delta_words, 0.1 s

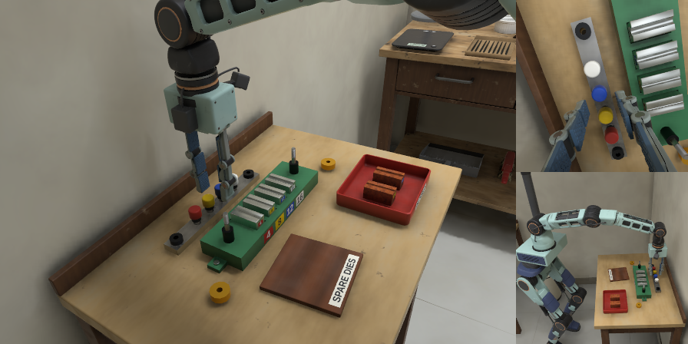R -106 407 575, 0 100 0, 84 0 -54, 42. Base. Camera 465, -4 56 83, 100 7 0

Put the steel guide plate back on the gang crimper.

R left 2 down 24 near 3 B500500500
